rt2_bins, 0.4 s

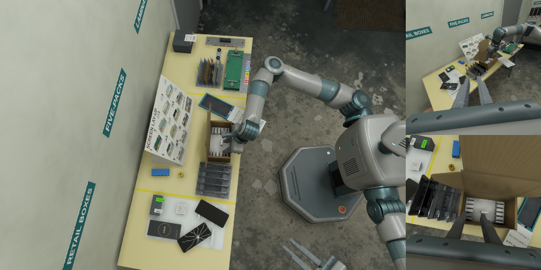R 688 -113 127, 35 -5 -93, -16 -99 0, 42. L 511 338 368, 56 -66 -50, -76 -65 -1, 22. Base. Camera 734 263 1360, 5 -34 -94, -100 6 -7

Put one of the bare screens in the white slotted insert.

0 126 193 123 127 123 123 171 128 128 128 128 128 128 211 128 128 128
